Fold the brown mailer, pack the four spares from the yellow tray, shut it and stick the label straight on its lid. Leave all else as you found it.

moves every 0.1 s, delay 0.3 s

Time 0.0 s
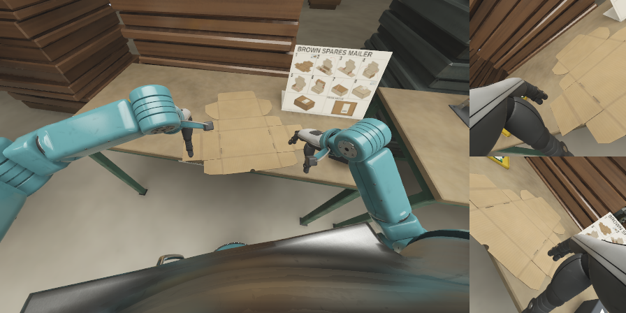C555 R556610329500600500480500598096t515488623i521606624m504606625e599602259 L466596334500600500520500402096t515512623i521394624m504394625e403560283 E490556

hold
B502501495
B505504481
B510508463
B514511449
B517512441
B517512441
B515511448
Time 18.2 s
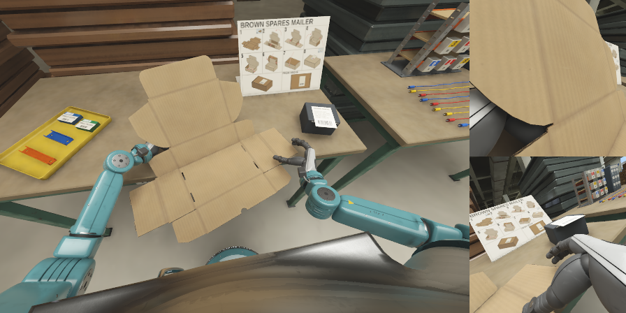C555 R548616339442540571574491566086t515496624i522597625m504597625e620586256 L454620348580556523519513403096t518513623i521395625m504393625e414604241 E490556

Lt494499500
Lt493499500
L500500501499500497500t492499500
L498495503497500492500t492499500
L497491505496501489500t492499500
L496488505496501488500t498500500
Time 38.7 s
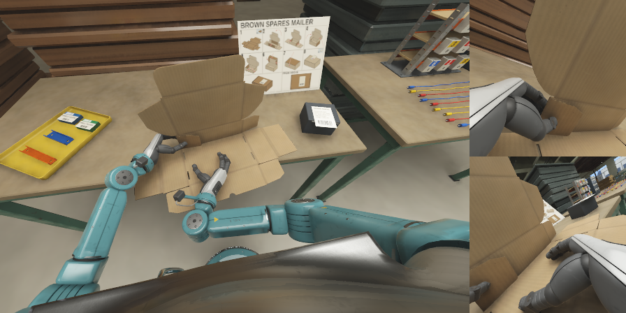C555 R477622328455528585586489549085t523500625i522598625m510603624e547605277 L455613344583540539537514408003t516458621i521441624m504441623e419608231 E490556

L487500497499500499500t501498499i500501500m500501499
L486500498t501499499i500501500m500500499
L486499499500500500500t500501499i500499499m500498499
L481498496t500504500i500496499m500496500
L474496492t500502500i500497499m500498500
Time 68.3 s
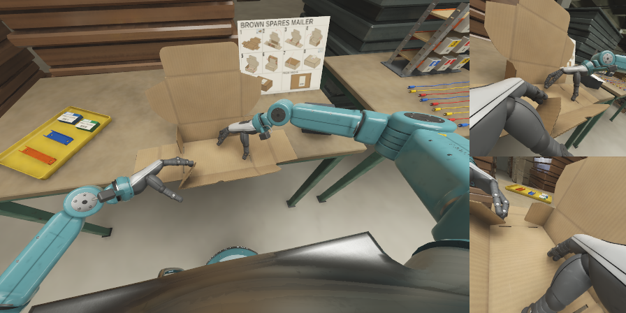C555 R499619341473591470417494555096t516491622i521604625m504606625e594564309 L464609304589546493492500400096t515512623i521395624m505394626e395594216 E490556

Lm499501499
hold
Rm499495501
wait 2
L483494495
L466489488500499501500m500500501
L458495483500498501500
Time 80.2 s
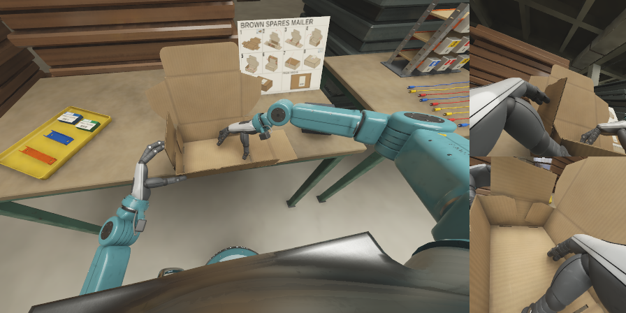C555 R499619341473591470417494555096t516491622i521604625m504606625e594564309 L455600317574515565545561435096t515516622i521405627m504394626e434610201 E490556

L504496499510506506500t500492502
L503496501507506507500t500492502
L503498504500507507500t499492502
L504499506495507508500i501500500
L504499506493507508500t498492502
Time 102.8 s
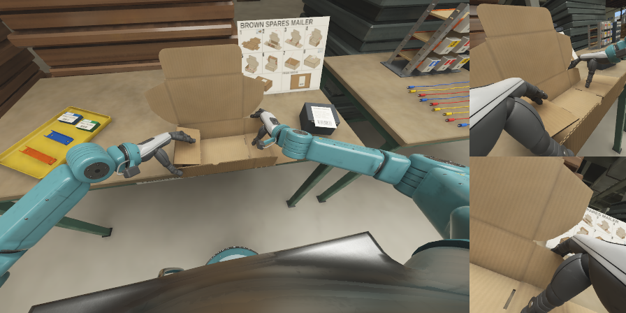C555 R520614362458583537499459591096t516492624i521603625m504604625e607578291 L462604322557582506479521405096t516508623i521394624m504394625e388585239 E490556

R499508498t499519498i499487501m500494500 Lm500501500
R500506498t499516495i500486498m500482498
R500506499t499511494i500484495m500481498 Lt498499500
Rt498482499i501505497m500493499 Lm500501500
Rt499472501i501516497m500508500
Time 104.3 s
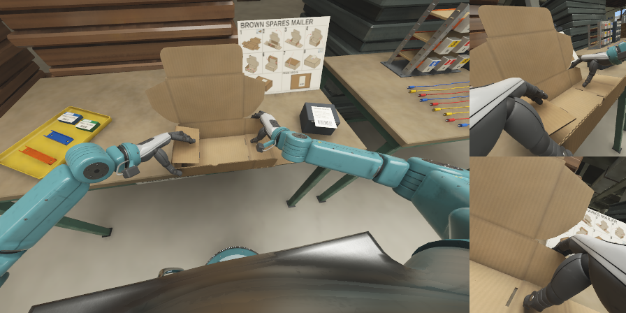C555 R520615362458582538500458591077t519503626i521596626m504594625e607579290 L462604322557582505478521405096t514508622i521394624m504394625e388585239 E490556

Rt491477492 Lt501499500m499501500
Rt490478492
Rt489479492
Rt489481493
Rt488483493
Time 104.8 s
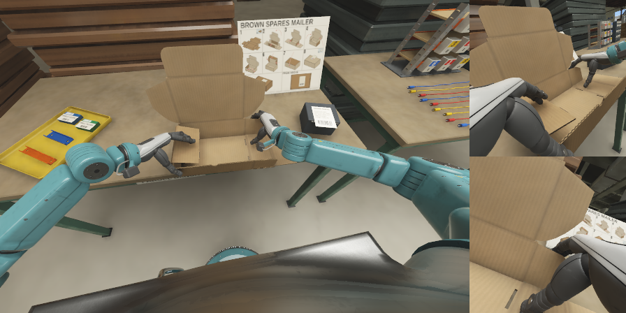C555 R520615362457582538501458591082t519497625i521595626m504595625e607579290 L462604322557582505478521405096t516508623i521394624m504394626e388585239 E490556

Rt488485493
Rt488487494
Rt488492495
Rt488490496 Lt499501500m499501499
Rt487490496 Lt499503500
Lt499504500
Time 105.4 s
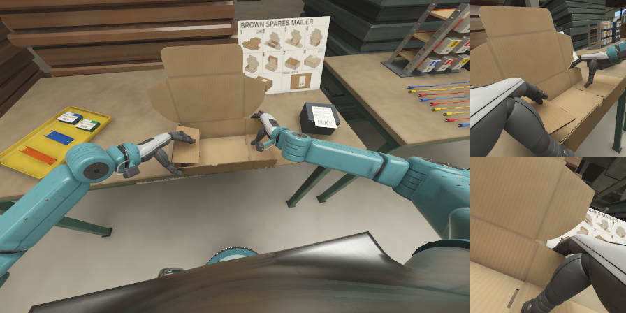C555 R520615361457582537501459591082t518497623i521595625m504595625e607579290 L462604322557582505478521405096t516508623i521394624m504394626e388585239 E490556

Rt487491496
Rt486490496
Rt486491497 Lm498501501
Rt485489497
Rt486491497
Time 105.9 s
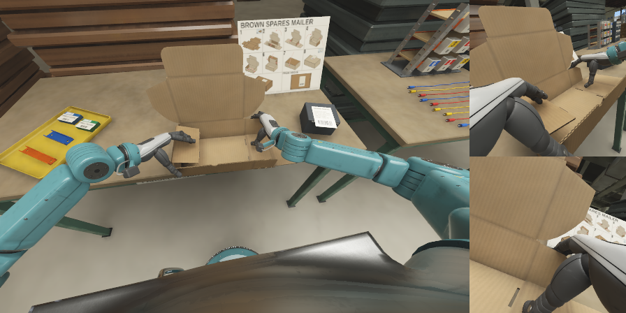C555 R520615361457582537501459591082t517498622i521595625m504595625e607579290 L462604322557582505478521405096t515513623i521394624m504393624e388585239 E490556

Rt486490496
Rt485490496 Lt500499500
hold
Lt500498500
Rt485491496 Lm499501501
Rt485490496 Lt500500501
Rt485491496
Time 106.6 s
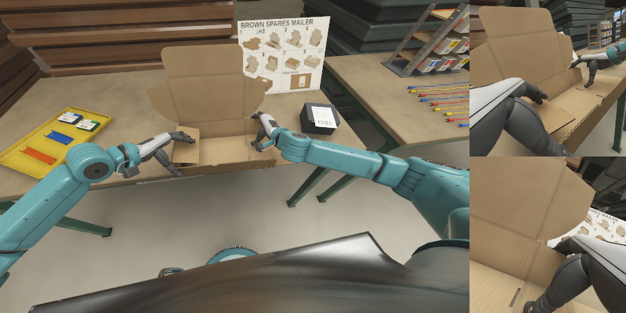C555 R519615361457582537501459591082t516498622i521595625m504595625e607579290 L462604322557582505478521405096t515512623i521394624m504393625e388585239 E490556

Rt485490496i500499500
Rt485491496
Rt485490496
R503512501t485491497i501499500 L500503501m500501499
R502513501t484490496 L500504501499500500500
Rt485491497
Rt485491496i500501500
R503514501501500497500 L500502502t499498500m499503500
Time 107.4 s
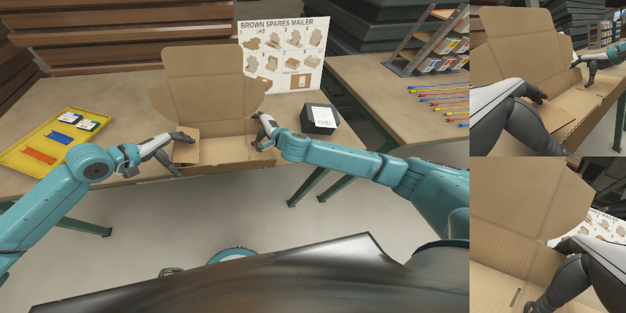C555 R519615361457582537501459591082t515498622i521594625m504595625e606579291 L462604322557582505478521405096t516513623i521394624m504393625e388585239 E490556

Lm499503501
hold
Rt485490497 Lt498499500
Rt485491497
Rt485490497
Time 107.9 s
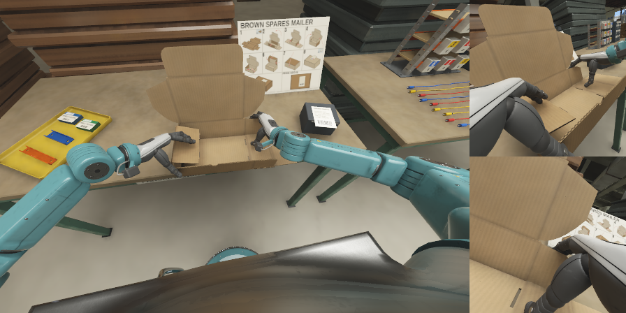C555 R519615361458583536500460592082t515498622i522595625m504595625e606579291 L462605322557582505478521405096t516512623i521394624m505393625e388585239 E490556

Lt499498500m498503501
Lt499498500
Rt486491496 Lt499498500
Lt499497500
hold
hold
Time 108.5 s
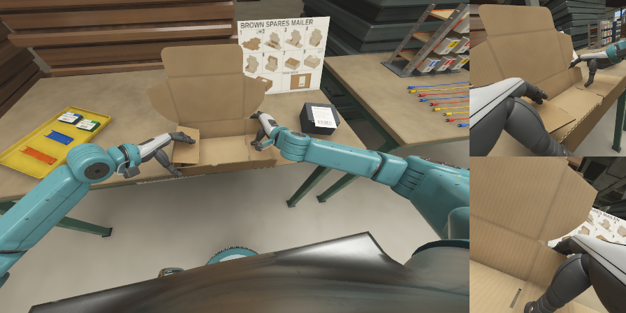C555 R519615361458583536500460592082t514498622i522595625m504595625e606579291 L462605322557582505478521405096t515510623i521394624m504394626e388585239 E490556

Rt487490496
Ri499500500
hold
Rt488491497 Lm499502500
Rt488490497
Rt488491497 Lt500500501m500502500
Rt488489497
Rt488491497 Lt500499500
Rt488489497
Rt488491497
Rt488489497
Rt488491497
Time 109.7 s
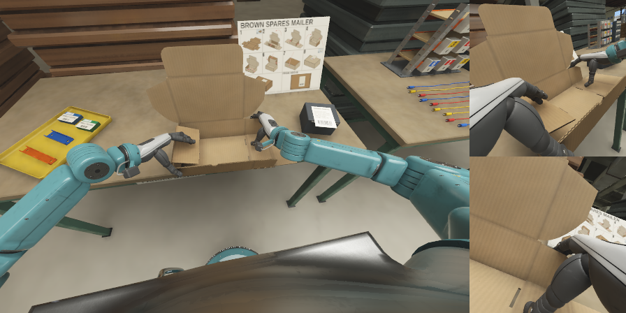C555 R519615361458583536500460592082t516497621i521595625m504595625e606579291 L462605322557582505478521405096t516507623i521394624m504394625e388585239 E490556

Rt488489497
Rt489491497 Lm499502500
Rt489490497
Rt489491497
Rt489489497
Rt489491497
Rt489489497
Rt489491497
Rt489489497
Rt489491497
Rt489489497
Rt489491498 Lm499502501
Rt489489497
Rt489491497
Rt489489497
Rt489491497
Rt489489497
Rt489491498
Rt489489497
Rt490491498
Rt489489497
Rt490491497
Rt489489497
Rt490491497 Lm499501500
Rt489489497
Rt490491498
Rt489489497
Rt490491498
Rt489489497
Rt490491498
Rt489489497
Rt490491498
Rt489489497
Rt490491497
Rt489489497
Rt490491497
Rt489489497 Lt499500500
Rt490491498
Rt489489497
Rt490491498
Rt489489497
Rt490491498
Rt489489497 Lm499501499
Rt490491498
Rt489489497
Rt490491498
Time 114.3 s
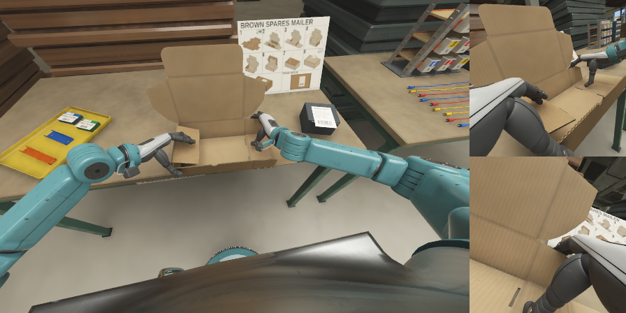C555 R519615361458583536500460592082t517497621i521595625m504595625e606579291 L462605322557582505478521405096t516508623i521394624m504394625e388585239 E490556

Rt489489497 Lm499501501
Rt490491497
Rt489490497
hold
Rt489489497 Lm499501501
Rt490491498i501500500
Rt489489497
Rt490491498
Rt489489497 Lm499501500
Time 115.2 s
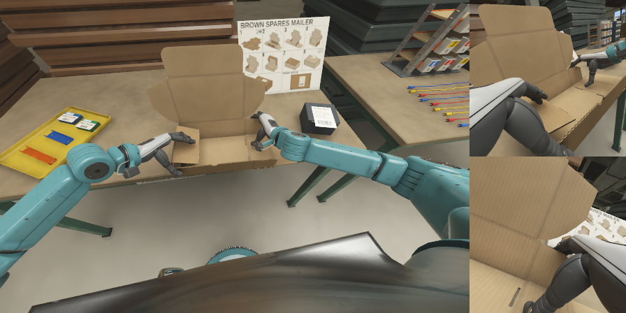C555 R519615361458583536500460592083t516497621i521595625m504595625e606579291 L462605322557582505478521405096t516508623i521394624m504394625e388585239 E490556

Rt489491498
Rt489489497
Rt490491498
Rt489489497
Rt490491497
Rt489489497
Rt489491498
Rt489489497 Lm499501500
Rt489491498
Rt489490497
Rt490491497
Rt489490497
Rt490491498
Rt489489497
Rt490491498
Rt489489497
Rt489491498
Rt489489497
Rt489491498
Rt489490497
Rt490491497
Rt489490497 Lt500500501
Rt490491497 Lm500501500
Rt489489497 Lt500499500
Rt490491498
Rt489489498i499499500
Rt490491498 Lm499501500
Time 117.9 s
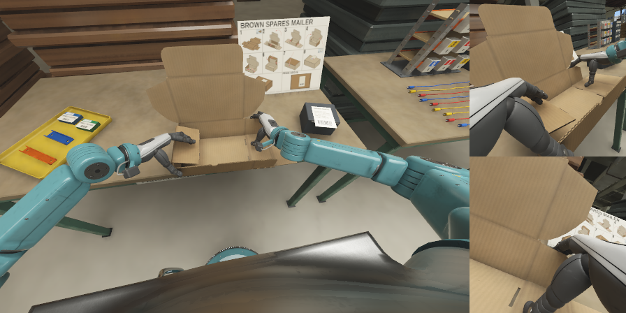C555 R519616361458583536500460592082t517497621i522595625m504595625e606579291 L462605322557582505478521405096t516509623i521394624m504393625e388585239 E490556

Rt489489497
Rt490491497
Rt489490497
Rt489491497
R502512500t489489497
R502510500t489491498 Lt499500500m499501501
R502508500t494497501
R502508499t498508504i500495501m500497500
R502509498t499517503i500489501m500495500
R501510498t499526501i500483501m500491500 Lm499501500
R500510499t499529499i500483500m500491500
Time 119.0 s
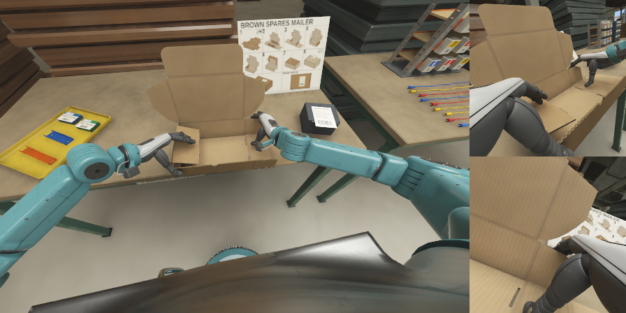C555 R519615361458583536500460592081t517498622i521595625m504594625e607579291 L462605322557582505478521405096t516508623i521394624m504394626e388585239 E490556

R500508498t499523497i500484498m500489499
R500504497t500517495i500484496m500485498
R500502497t498486501i500505500m500496501
R500502497t498483502i500509501m500499501
R500503497t498480503i500515502m500505501
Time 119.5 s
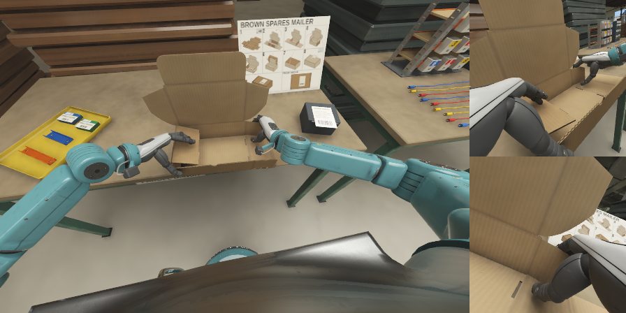C555 R520618359459583537500459591032t517530623i521573625m504581625e607580289 L462605322557582505478521405096t516508623i521394624m504394625e388585238 E490556

R500504496t499490501i500505500m500501500
R500505496t499489501
R500506496t498487501m500499500 Lt500501501
R500508497t498485501i501498500m500499500 Lt500504501
R500510498t497483501i501497500
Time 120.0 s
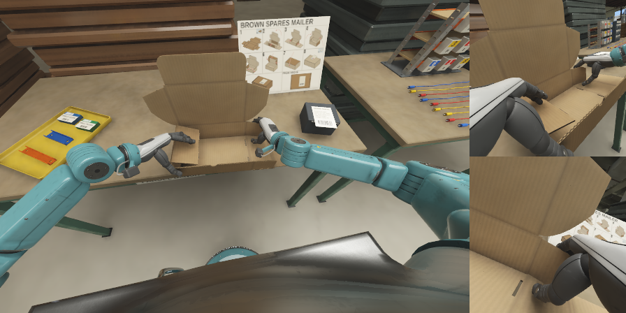C555 R520618358459583538500458591041t516524623i521583626m504579625e607581288 L462605322557582505478521405096t515508623i521394624m504394625e388585238 E490556

Rt497481501i500496500 Lt500502500
Rt496480501i500496500
Rt496478501i500496500
Rt496477501i500497500 Lt500498501
R499510498t495475501 L499501502499500501500
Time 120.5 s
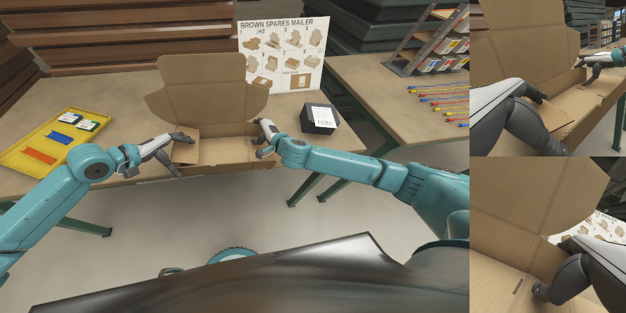C555 R520618358459583538500458591039t517524623i522579625m504578625e607581288 L462605322557582505478521405096t515514622i521394624m504393625e388585239 E490556

R499512499t495474501i499498500 L496502508497503502500t500497501
R499514499t495473500 L494502513496506503500t499496501
Rt494472500 L496502514496504506500
Rt493472499 L499501512496500509500
R500515499t495482501i500498500 L500501508497498507500
Rt497496501i500497500m500498500 L499501504
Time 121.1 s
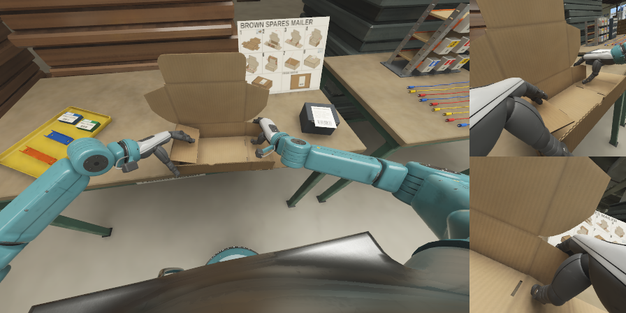C555 R520617358458582538500458591041t518521624i521577625m504578625e607581289 L460605325554584499473517405096t516513623i521394624m504394625e388583245 E490556

Rt497503500i500494499m500496499
Rt498508499i500491499m500495499
Rt497502500i500495499m500498499
Rt496499501i500495500m500496500 Lt500498500m499500499
Rt496494502i500498500
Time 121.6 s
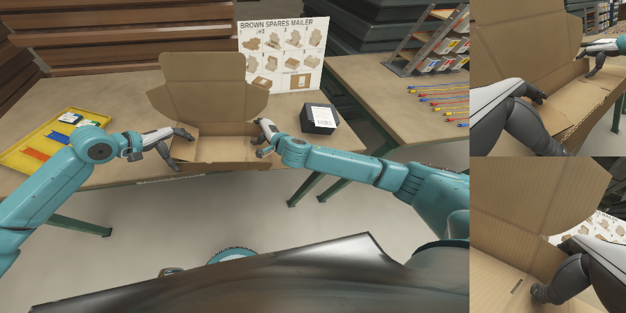C555 R520618358458583537500459591034t519525623i521573625m504575625e607581289 L460605327548588497473512404096t515512623i521394624m504394625e389583248 E490556

Rt495492502i500499500 Lt500498500
Rt495491502i500501500 Lt500498500m499500500
Lt500498501
Rt495490502m500501500 Lt500497501m499500501
Lt500498501
